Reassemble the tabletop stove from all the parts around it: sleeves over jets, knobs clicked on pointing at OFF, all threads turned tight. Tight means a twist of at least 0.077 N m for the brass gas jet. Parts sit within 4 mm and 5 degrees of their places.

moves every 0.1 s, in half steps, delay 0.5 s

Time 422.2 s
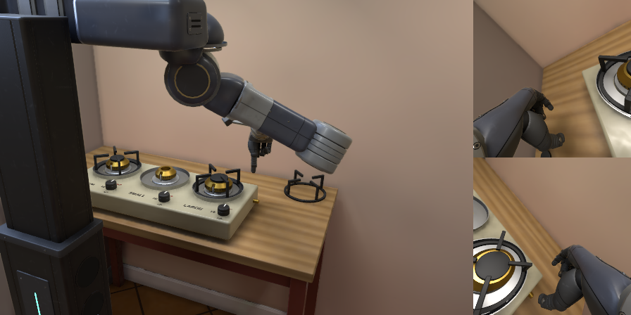C522 R516615528499600500505500600042t515507624i515586625m506544574r490540565l478539559e545563429 L344623562500600501499501400033t515487625i515421626m506457574r490460566l479461560e309552467

R545510528501534497500 L447518486500462500500e501506504
R546510530502534499500 L450522487500464500500e505518502
R544510530500536500500 L453528488500464500500e505518509
R543510528499536498500 L458536491500464500500e504512522
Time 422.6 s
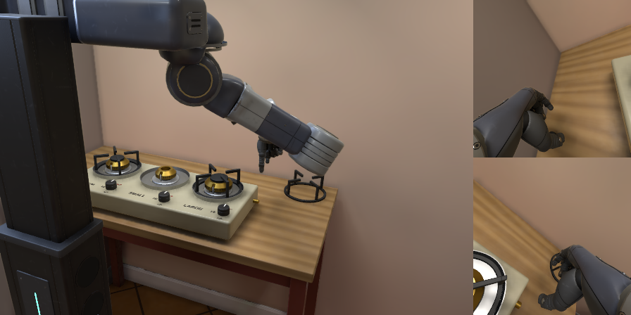C522 R527618535499600500534500594042t515507624i515586625m506544574r490540566l478539560e543566435 L331627559500600500529501404033t515486625i515420626m506457574r490459566l478461560e307546467

R544510530499536498500 L467540491500466500500e508524521
R546512530500536500500 L480542493501472502500e512538515
R546514530502534499500 L492532495501480502500
R545518528502534499500 L499514496
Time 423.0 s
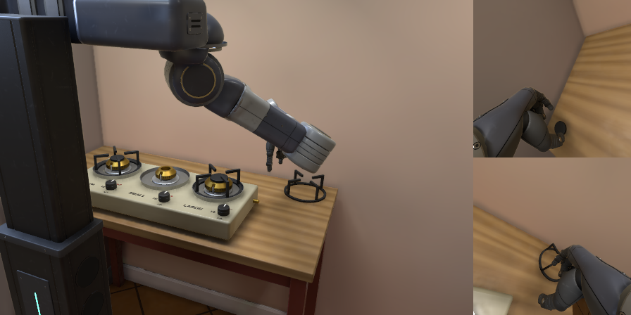C522 R536620542500600500558500582042t515507624i515586625m506544574r490540566l478539560e540568443 L319631557500600500554500416033t515486625i515420626m506457574r490459566l478461560e307547467

R537522524500532500500
R528526517499528498500
R519520510501520497500
R510510503
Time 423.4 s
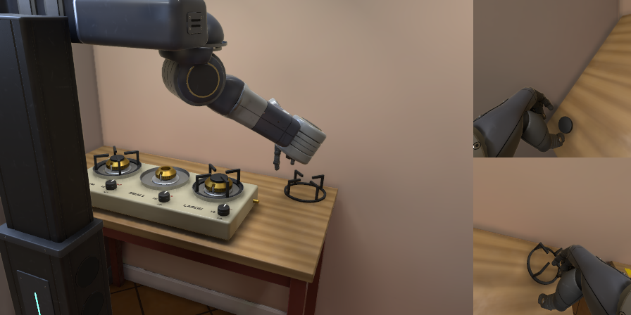C522 R546623549500600499578501563042t515507624i515586625m506544574r490540566l478539560e537567454 L312640556500600500573500432033t515486625i515420626m506457574r490459566l478461560e309552471

hold
hold
hold
L501510497t500496500i500503500
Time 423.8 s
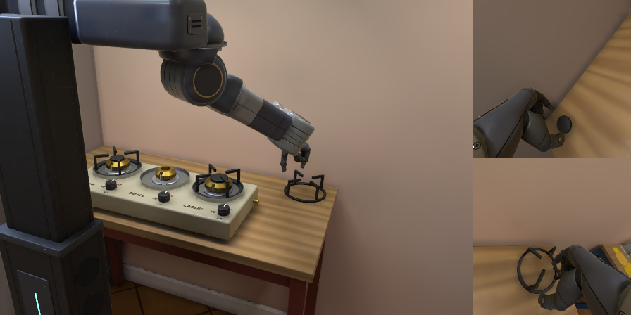C522 R554628555500600499590501543042t515507624i515586625m506544574r490540566l478539560e532566465 L312642556499600500576501435033t515486625i515420626m506457574r490459566l478461560e310554471

L500520496499500498500t501491499i501508499m500500498r500500498l501500498
L502526495t500496500i500503500m499500500r500500499l501500500
L501526497t500502500i500498500m500500501r500501500
L501524497500502500500r500500501l500500501
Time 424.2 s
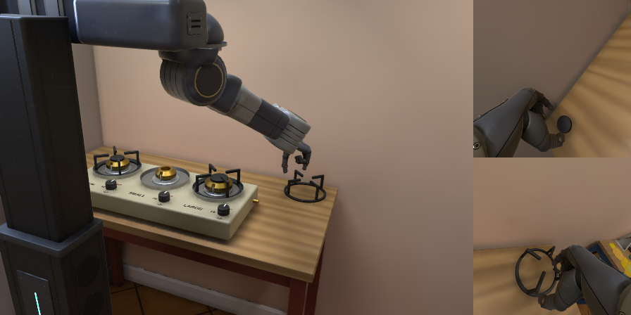C522 R555629556500600500592500539042t515507624i515586625m506544574r490540566l478539560e531566466 L312642556499600500576501435033t515486625i515420626m506457574r490459566l478461560e310554471

L501522497
L501520497t500501500
L499516498
hold
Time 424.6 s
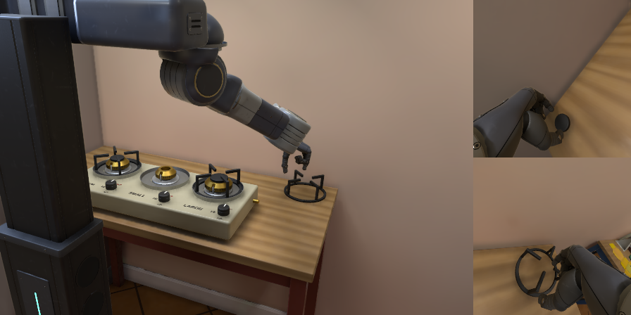C522 R555630556500600500592500539042t515507624i515586625m506544574r490540566l478539560e531566466 L312646555500600500576500435024t516480624i516426625m506456573r490460565l479461559e311556471

hold
hold
Lt500494500i500505500
hold
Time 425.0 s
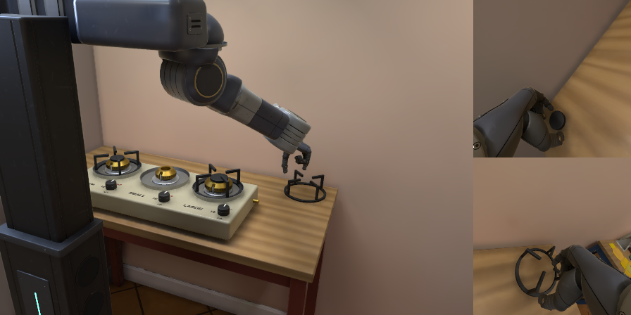C522 R555630556500600500592500539042t515507624i515586625m506544574r490540566l478539560e531566466 L312651555500600500575500434031t515485624i515421625m506457575r490460566l479461560e312560472

Li500505500
Lt500496500i500505500
Lt500496500i500505500
Lt500500499i500501500
Lt500493499i500507499m500500499r500500499l500500499
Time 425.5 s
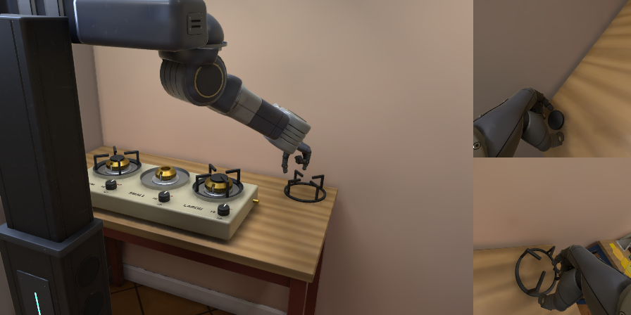C522 R555630556500600500592500539042t515507624i515586625m506544574r490540566l478539560e531566466 L312652555500600500575500434031t515485624i515421625m506456575r490460566l479461560e313561472

Lt501487497i502513497m500500497r500500497l500500497
Lt501482496i502517496l501500497
Lm500500497r500500497
Lt502482496i502517496m500500497r500500497l501499497
L501494497m500500497
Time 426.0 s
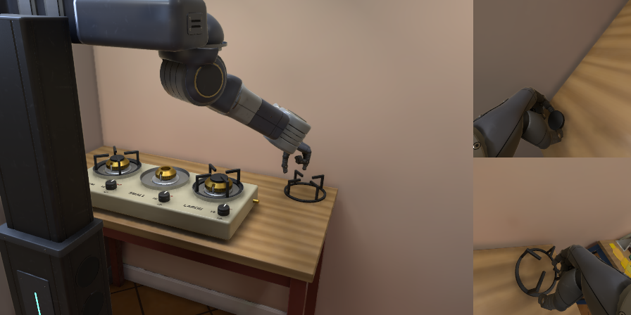C522 R555630556500600500592500539042t515507624i515586625m506544574r490540566l478539560e531566466 L312652555500600500575500434023t515479625i515427626m506457575r490460566l479461560e313561472

L501480497m500500497r500500497e494484502
L499460498500504500500t501483496m500500497r500500497l500500498e487468499
L504436499500508500500e480454493
L507412497500512500500m500500497r500499497l500500498e478442487
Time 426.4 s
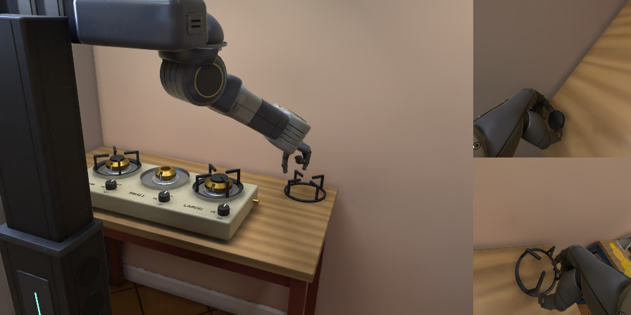C522 R555630556500600500592500539042t515507624i515586625m506544574r490540566l478539560e531566466 L312652555500600500575500434020t515478624i515429625m506456571r490460563l479461557e313561472

L521398494500512500500e478430487
R501498497 L542400492500512500500m500500497r499499498l500499499e479410506
L567420491500514500500e486424520
L588442490500514500500e495460519
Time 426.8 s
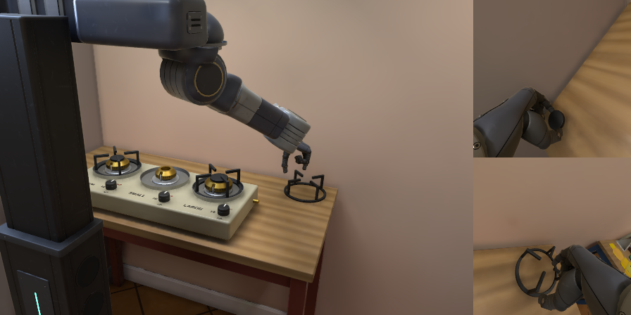C522 R555630556500600500592500539042t515507624i515586625m506544574r490540566l478539560e531566466 L312647555500600500574500433020t515477624i516429625m506456567r491460559l479460554e311557472

L600460487499512498500t502483496m500499499r500498499l500499499e499492520
L605472488500512500500e504510533
L608480486500514500500e509518546
L608482486500514500500e512522553
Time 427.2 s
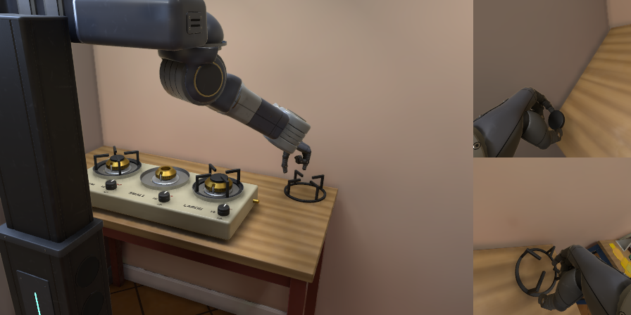C522 R555629556500600500592500539042t515507624i515586625m506544574r490540566l478539560e531566466 L318626554500600500567500426020t515477624i516429625m506456564r490459557l479460552e306542470

L608482486499512498500e517528560
L608482486499512498500e525530572
L608482486500514500500e530530578
L608482486500514500500e541534583
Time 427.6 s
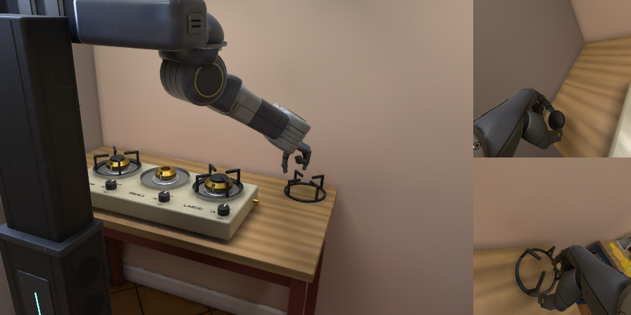C522 R555629556500600500592500540042t515507624i515586625m506544574r490540566l478539560e531566466 L340618552500600500560500420021t515477624i516429625m506455563r490457556l478458551e306538475

L608482486500512500500e551536588
L608482486500512500500e561534590
L608482486500514500500e570534587
L608482484500514500500e581534582
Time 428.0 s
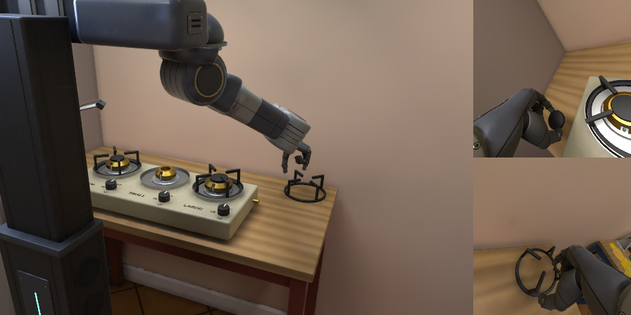C522 R555630556500600500592500539042t515507624i515586625m506544574r490540566l478539560e531566466 L364615549500600500552500414021t515477624i516429625m506455563r490457556l478458551e309543487

L608482484500512500500e590530579
L608482486500512500500e599524573
L608482486499514498500e602516564
L608484486499514498500e602514553
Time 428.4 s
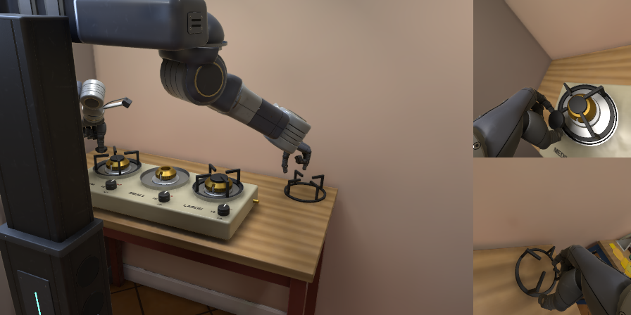C522 R555630556500600500592500539042t515507624i515586625m506544574r490540566l478539560e531566466 L387611547500600500543500410021t515477624i516429625m506455563r490457556l478458551e320550506

L606492487502514499500e606512543
L606508485502514499500e604512531
L589530487500512500500e582514518
L563554491499512498500e550518502
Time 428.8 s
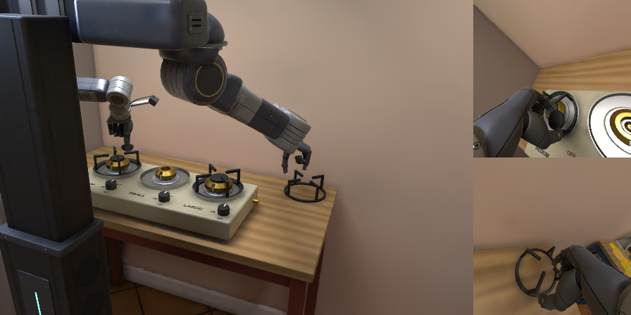C522 R555630556500600500592500539042t515507624i515586625m506544574r490540566l478539560e531566466 L411607544500600500534500406021t515477624i516429625m506455563r490457556l478458551e339557523

L534560493501512497500e521518494
L511550496501512497500
L502530499500508500500
L497512499
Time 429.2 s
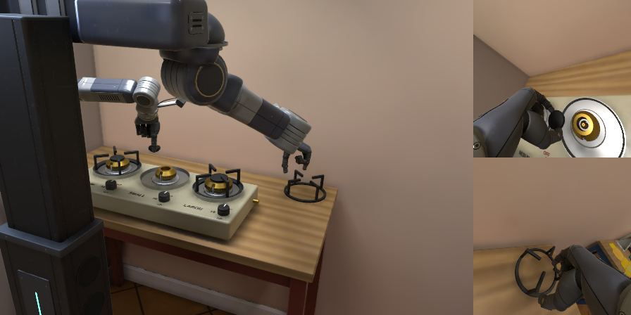C522 R555630556500600500592500539042t515507624i515586625m506544574r490540566l478539560e531566466 L434608542500600500524500403021t515477624i516429625m506455563r490457556l478458551e362560532

hold
hold
hold
hold
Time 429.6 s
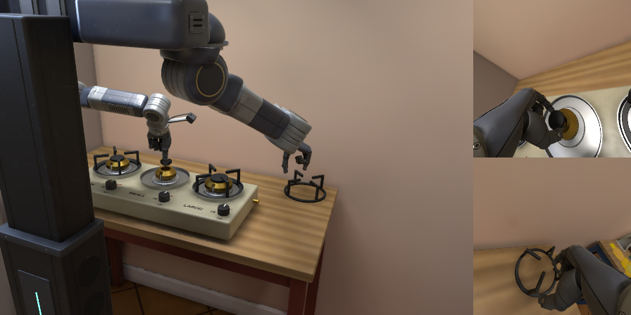C522 R556630556500600500592500539042t515507624i515586625m506544574r490540566l478539560e531566466 L441618541500600500517500401021t515477624i516429625m506455563r490457556l478458551e369563532

hold
L497498499
hold
L497498499
hold
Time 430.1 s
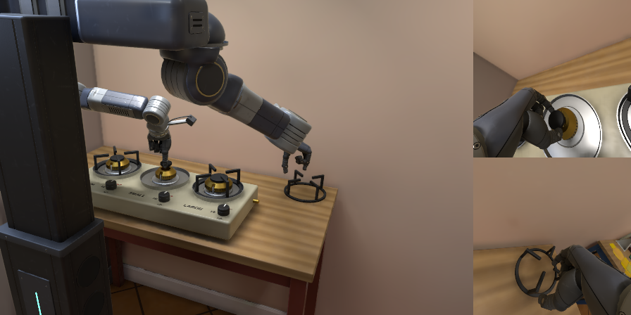C522 R555630556500600500592500539042t515507624i515586625m506544574r490540566l478539560e531566466 L441620541500600500516500401021t515477624i516429625m506455563r490457556l478458551e369564532

hold
L498508501
L496518501
L496520500
L497514499
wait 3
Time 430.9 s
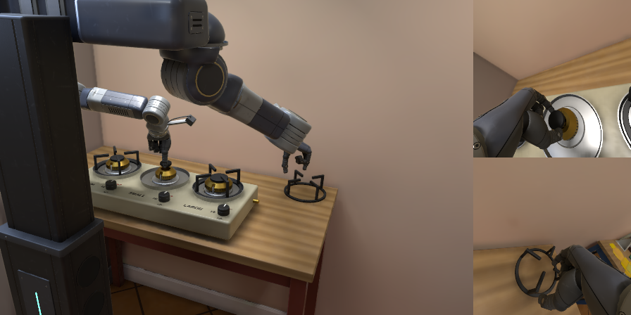C522 R555630556500600500592500539042t515507624i515586625m506544574r490540566l478539560e531566466 L441620541500600500516500401021t515477624i516429625m506455563r490457556l478458551e369564531

L499500498
hold
L499502498
hold
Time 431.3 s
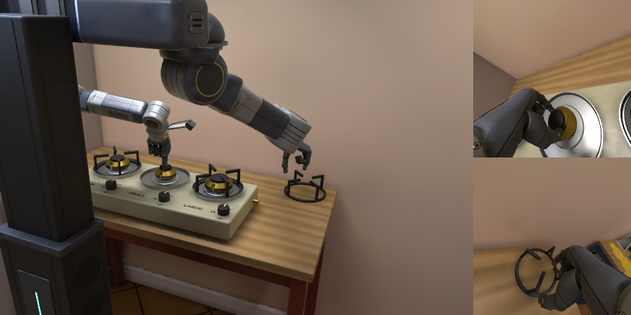C522 R555630556500600500592500539042t515507624i515586625m506544574r490540566l478539560e531566466 L440624541500600500516500401021t515478624i516429625m506455563r490457556l478458551e368565531

L499502496
hold
hold
R499510498t500503500i501497500 L499500498t501491498i501509498
R499522498t500511500i501489500m501500498r500501498l501501498 Lt500500501i500501500
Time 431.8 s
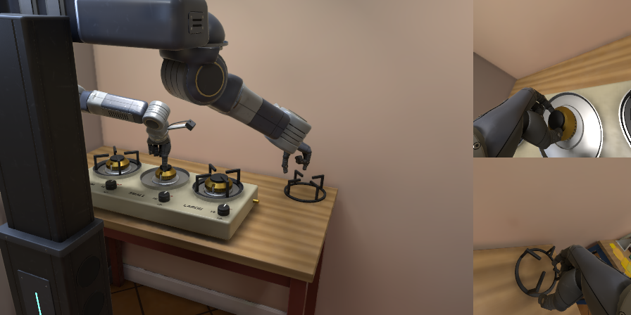C522 R555630556500600500592500539042t515507624i515586625m506544574r490540566l478539560e531566466 L440624541500600500516500401021t515478624i516429625m506455563r490457556l478458551e368565531

R497528499t500505500i501495500m501500500r500501500l501500500 L500498500502500499500t500502500i500498500
R497526499t500499500i500502500m500500501 L497494499t500502500i500497500
R497526499501500502500r500500501 L490480502t500503499i500496500
R497526499 L475464507499498498500t500505500i500495500m500501503r500501502l500501501e477480507
R497520499500500500500 L450462515499496498500m500500506r500503503l501503503e452474503
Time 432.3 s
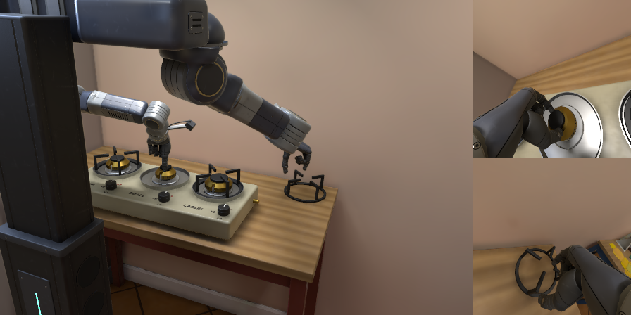C522 R555630556500600500592500539042t515508624i515585625m506544574r490540566l478539560e531566466 L440624541500600500516500401021t515478624i516428625m506455563r490457556l478458551e368565531

R497514497 L426468524500494500500m500500506r500502506l501502505e427472494
R497506497 L415474529500494500500m500500506r500501504e416474483
L413478529500494500500m500500505l500500502e413472476
L413480529500494500500m500501504r500499504l500499503e418470470
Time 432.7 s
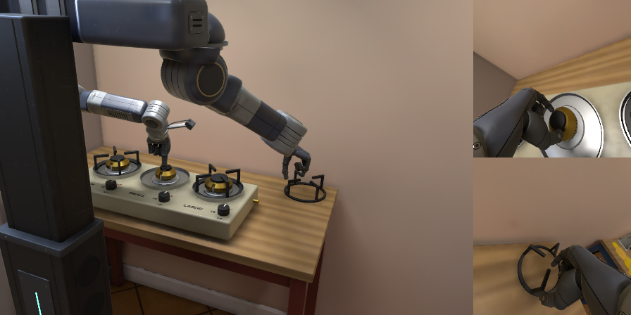C522 R555637556500600500592500539037t515511624i515583625m506544574r490541566l479539560e529568467 L440622542500600501516501401025t515480624i516425625m506455563r490457556l478458551e368565531

L413478531500494500500m500500503e420468464
R499500498 L415480531500494500500l500500503e422468459
L415480529r500500502e431466454
L413478529501496502500r500501501e434466451
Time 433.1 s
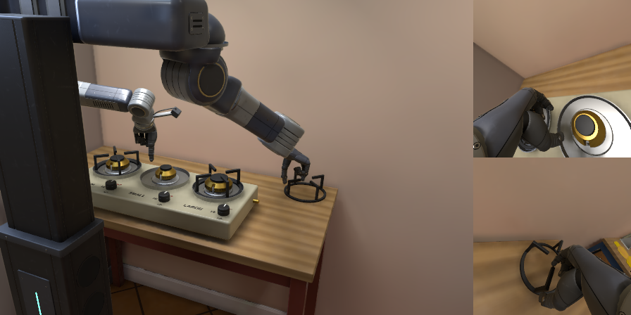C522 R555640556499600500592501540039t515510624i515584625m506544574r490540566l479539560e528569468 L428616546500600500519500402031t515485625i515422625m506456569r490460560l479461555e353559530

L413478529501494502500e439468448
L415478529500494500500e448468447
L415478529500494500500e451468446
L415478531500494500500e458470447
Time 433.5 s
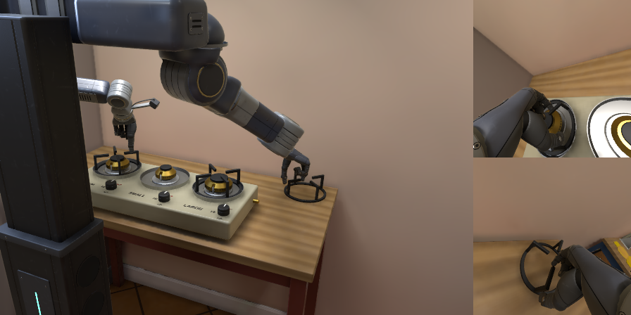C522 R555641556500600500592500539039t515510624i515584625m506544574r490540566l479539560e527569468 L410611553501600500523500403031t515485625i515422625m506456574r490459564l479460558e335552522

L419480529500494500500e467472453
L433484521500494500500e475476463
L452488514e486486475
L475492507e493494488
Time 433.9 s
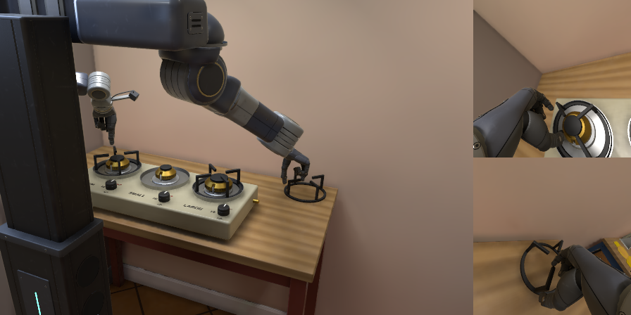C522 R555641556500600500592500539039t515510624i515584625m506544574r490540566l479539560e527569468 L388607560500600500528500404031t515485625i515422625m506456574r490459566l478461559e321545510

Le500498500
hold
hold
hold
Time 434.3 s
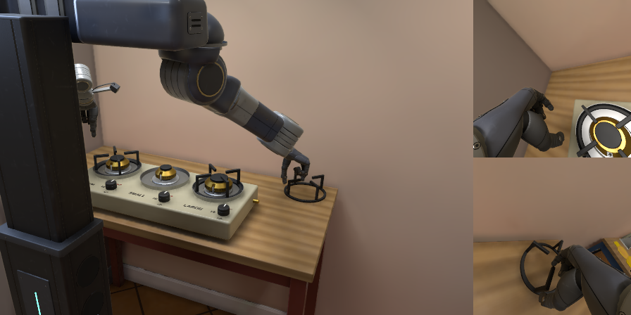C522 R555641556500600500592500539039t515510624i515584625m506544574r490540566l479539560e527569468 L371603567501600500532500405031t515485625i515422625m506456574r490459566l478461559e313539499

hold
hold
L501498497
hold
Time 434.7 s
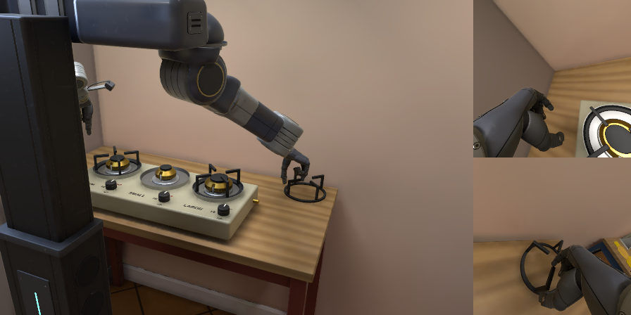C522 R555641556500600500592500539039t515510624i515584625m506544574r490540566l479539560e527569468 L368602568500600500532500405031t515485625i515422625m506456574r490459566l478461559e312538497

hold
Rt500506500i500495500
hold
Rt500506500i500495500
Rt500504500i499500500
Rt500503500
Rt500504500i500494500
Rt501515498i502482498m500500497r500500498l500500498
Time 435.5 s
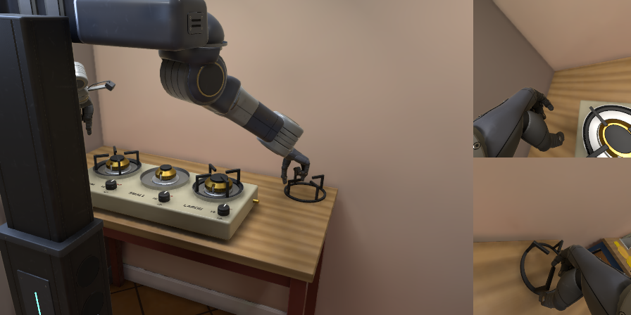C522 R555641556500600500592500539036t515512624i515582625m506544574r490540566l479539560e527569468 L368602568500600500532500405031t515485625i515422625m506456574r490459566l478461559e312538497

Rt502526494i503471494r500500497
R501496497t502529492i503470492m500500497l501500497
R499494498t503531492i504468492m500500497r500500497l501501497
R499480498500496500500t502531492m500500497r500500497
R501460497500488500500m500500497l500500498e521486488
R499434496500480500500i503469491m500500497r500500497l500500498e532480477
R494408496500472500500e538474470
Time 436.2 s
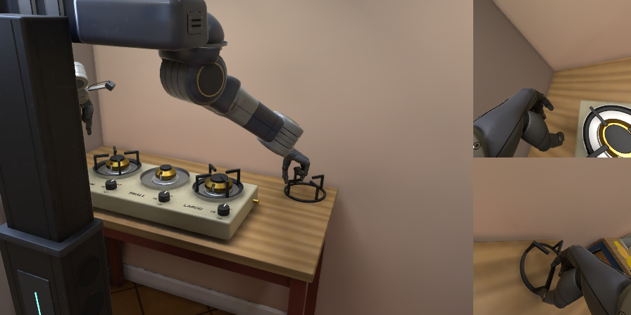C522 R555641556500600500592500539029t515517624i515578626m506544572r490540564l479539558e527569468 L368602568500600500532500405031t515485625i515422625m506456574r490459566l478461559e312538497

R480396493502470499500m500500497r500501497l500501498e536474467
R463400488502468499500e533476468
R440416484500468500500t504531491m501500497r500501498l500501498e524484474
R421434479500468500500e517490478
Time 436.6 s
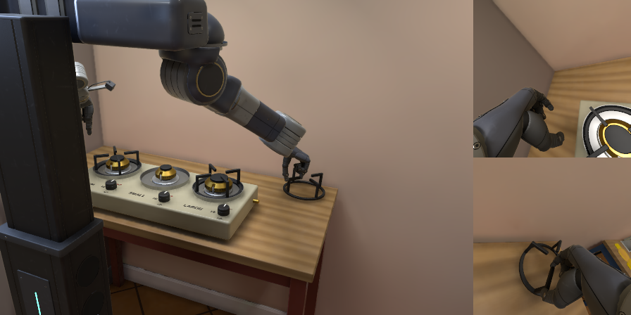C522 R555637556499600500590501543029t515517624i516578626m506544569r490540561l479540555e530568466 L368602568500600500532500405031t515485625i515422625m506456574r490459566l478461559e312538497

R409452475500468500500e510496481
R403466475500468500500m500501499r499501499l500501499e505502485
R398476475500468500500e502504493
R399478472500468500500e499502498
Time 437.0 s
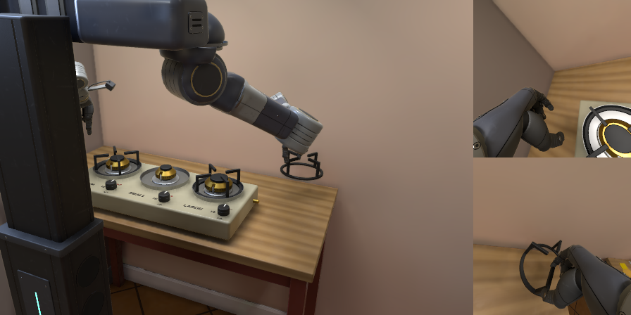C522 R551617555500600500579500562029t514517624i516578626m506544565r490541558l479540553e538563459 L368602568500600500532500405031t515485625i515422625m506456574r490459566l478461559e312538497

R399476472500468500500e499500503
R397476473500468500500e497500508
R397476473500470500500e495498515
R400476474501470502500e493496520
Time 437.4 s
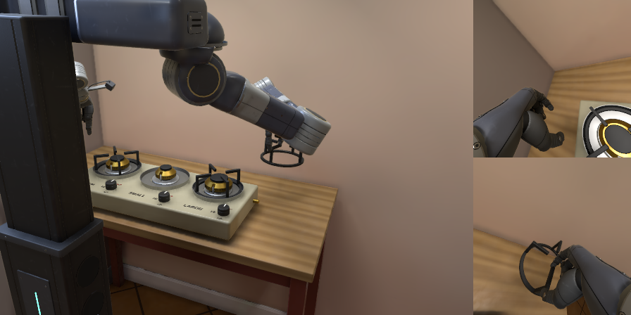C522 R532606550500600500562500579029t515517624i516578626m507544563r490541557l478541552e540562454 L368602568500600500532500405031t515485625i515422625m506456574r490459566l478461559e312538497

R400476474501468502500e492496524
R400476474500468500500e489494532
R399476472500468500500e487492537
R400476474500468500500e484490541
